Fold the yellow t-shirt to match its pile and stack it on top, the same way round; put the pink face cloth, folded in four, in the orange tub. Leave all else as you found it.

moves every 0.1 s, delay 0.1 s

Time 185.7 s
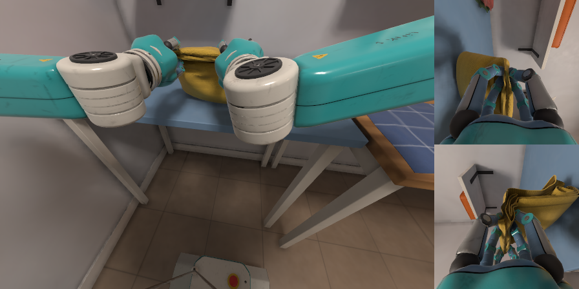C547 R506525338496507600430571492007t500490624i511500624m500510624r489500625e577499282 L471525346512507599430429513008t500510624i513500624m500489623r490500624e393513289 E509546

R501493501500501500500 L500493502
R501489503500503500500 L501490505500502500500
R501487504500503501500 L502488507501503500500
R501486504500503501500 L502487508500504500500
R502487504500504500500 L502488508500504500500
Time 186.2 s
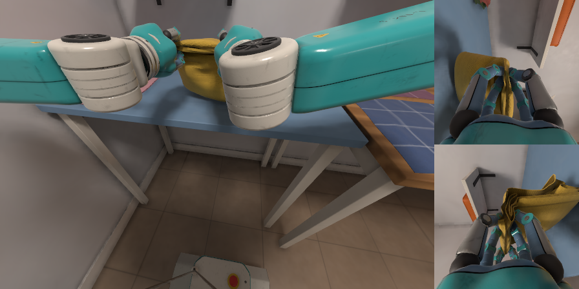C547 R507520340500507600429570495007t500490624i511500624m500510624r489500625e577497283 L472521349517507598431429517008t500510624i513500624m500489623r490500624e391509291 E509546

R501488504500505500500 L502488508500504499500
R501490504500505500500 L503489509500504499500
R501492504501505500500 L503491509500505500500
R502493504501505500500 L503492509500505500500
R501493504500505500500 L503493509500505500500
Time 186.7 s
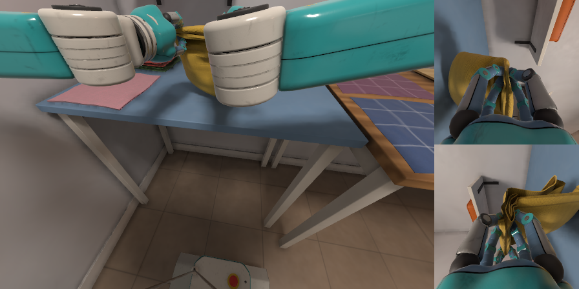C547 R508516343509507599429570502007t500490624i511500624m500510624r489500625e573496284 L474516354525507596432430523008t500510624i513500624m500489623r490500624e389504293 E509546

R502493504500505500500 L504493509500506500500e496488505
R501494504500505500500 L504493510500506500500
R501494503500505500500 L504493510500505500500
R502494503500505500500 L504494509500505500500
R502494503500505500500 L504495509500505500500
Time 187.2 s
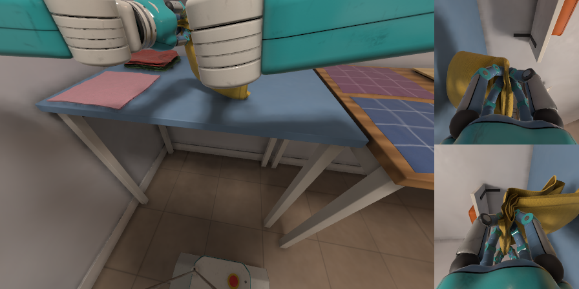C547 R509513345519507598430570508007t500490624i511500624m500510624r489500625e570495285 L477513360535508593435430530008t500510624i513500624m500489623r490500624e388498295 E509546

R502495503500505500500 L505495509500506500500
R501496503501505500500 L505495510500506500500
R502497502501505500500 L505496509500505500500
R502497502500504500500 L504497508500504500500
R501498501500503500500 L503498506501503500500
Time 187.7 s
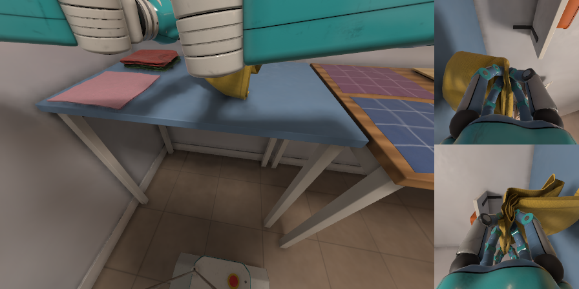C547 R510512347527507596431570514007t500490624i511500624m500510624r489500625e566495285 L479512365543508590438430536008t500510624i513500624m500489623r490500624e388496296 E509546

R500498500500502500500 L502498504501502500500
R500499500 L502498501500502500500
hold
hold
hold
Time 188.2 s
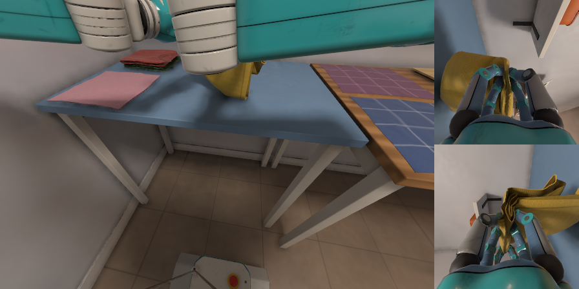C547 R510512348529507595431571516007t500490624i511500624m500510624r489500625e565495285 L480512367546507588439430537008t500510624i513500624m500489623r490500624e388495297 E509546

hold
Le501506497
Le501518492
Le502527487
R500498499 Le504530485
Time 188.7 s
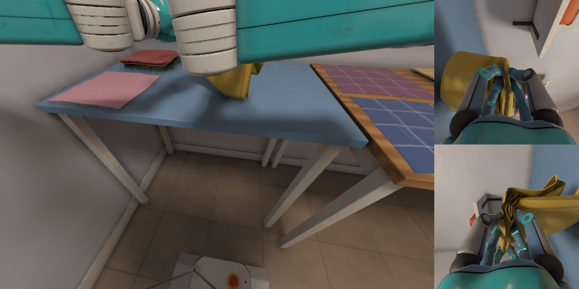C547 R510512348529507595431571516007t500490624i511500624m500510624r489500625e565495285 L480512367546508588439430538008t500510624i513500624m500489623r490500624e389502293 E509546

Le506530485
Le508530484
Le510529484
L499498499e510524486
Le506514492
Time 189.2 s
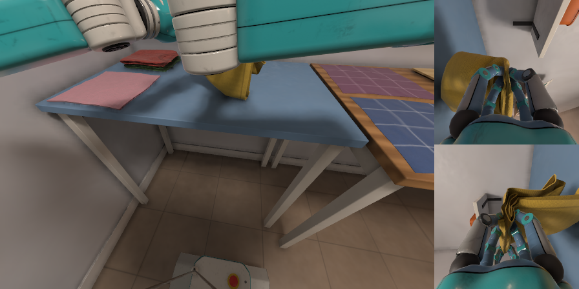C547 R510512348529507595431571516007t500490624i511500624m500510624r489500625e565495285 L480512367546508588440430538008t500510624i513500624m500489623r490500624e393516285 E509546

hold
hold
hold
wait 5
R500491498502498500500 L500491500502498499500
R500483498505495499500 L500484500505497498500
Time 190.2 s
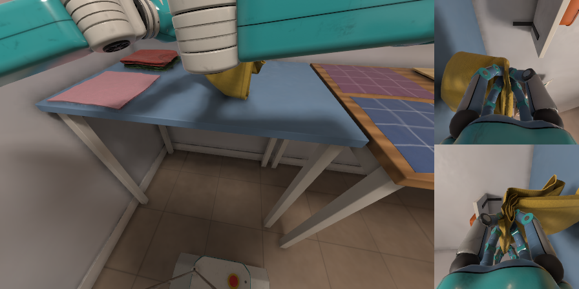C547 R510511348529507596431571516007t500490624i511500624m500510624r489500625e566495285 L480511367546507589439430537008t500510624i513500624m500489623r490500624e394518285 E509546

R500480498506494499500 L501481500506497498500
R500481498506494499500e510487504 L501481500505497498500
R500481498506494498500 L500480500505496497500
R500482497505495499500 L501482500505496497500
R500488498503497500500 L501489499
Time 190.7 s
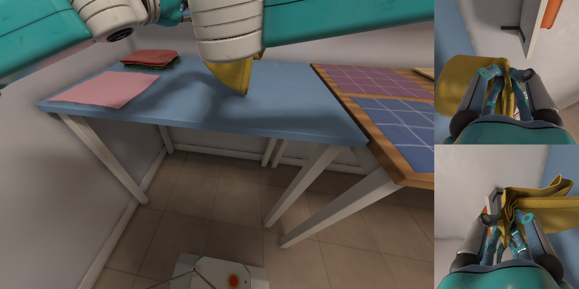C547 R510501347518496598431571516007t500490624i511500624m500510624r489500625e571489287 L481501367540496592434430526008t500510624i513500623m500489623r490500624e398520285 E509546

Rm500464470
L499498499501500500500
hold
hold
hold
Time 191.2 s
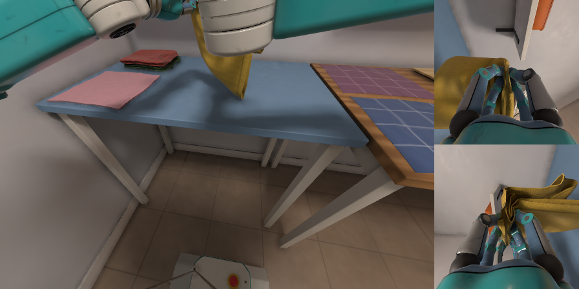C547 R510500347517495598430570515007t500490624i511500624m500510624r489500625e572488287 L481500367539494592433430524008t500510624i513500623m500489623r490500624e398520285 E509546

hold
hold
hold
hold
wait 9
R494498499 L494498500
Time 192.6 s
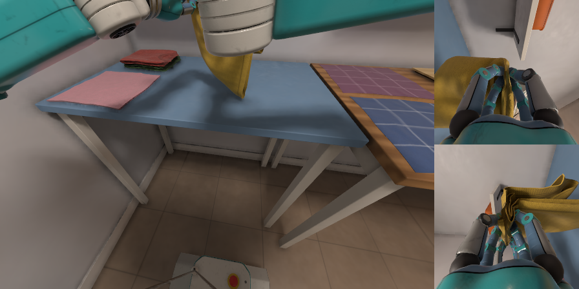C547 R510500347517495598430570515007t500490624i511500624m500510624r489500625e572488287 L481500367539494592433430524008t500510624i513500623m500489623r490500624e398520285 E509546

R487498500 L487498501
R482498500 L482498502
R481498500500499499500 L481499502
R481499501 L481499502
R481499501 L481499502
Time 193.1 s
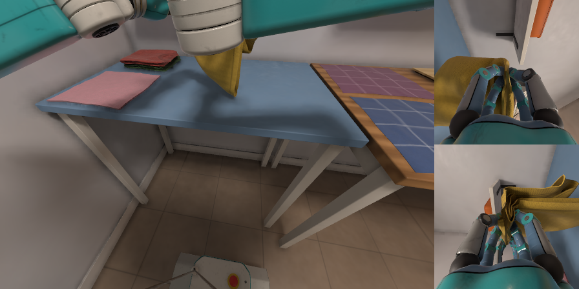C547 R501500348516495599431571515007t500490624i511500624m500510624r489500625e563489287 L472500368539494592433430524008t500510624i513500623m500489623r490500624e391518283 E509546

R482498500 L483498502
R485498500 L485498501
R491499499 L492498500500501500500
hold
hold
